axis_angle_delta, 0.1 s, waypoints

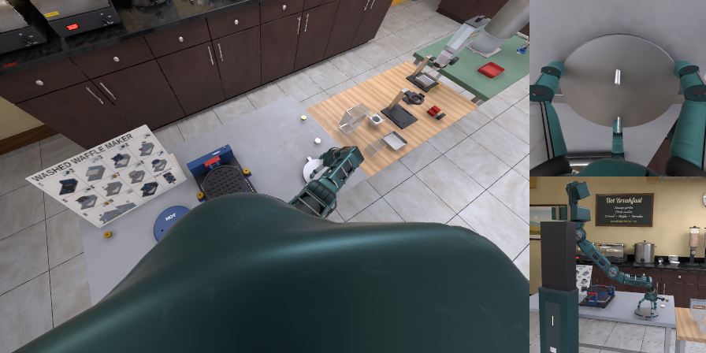R 383 -414 23, -3 17 -99, -93 35 8, 146, tips 0 -88 150, 78 45 149, -57 33 153. Base. Camera 89 -19 814, 41 -13 -90, -30 -95 0

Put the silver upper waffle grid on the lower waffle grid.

position: 0.0 0.0 0.2; gripper: 13.1; thumb: 0.0 4.0 0.6; index: -5.5 -3.0 0.5; middle: 5.1 -2.8 -1.3
base: 0.0 0.0 0.1
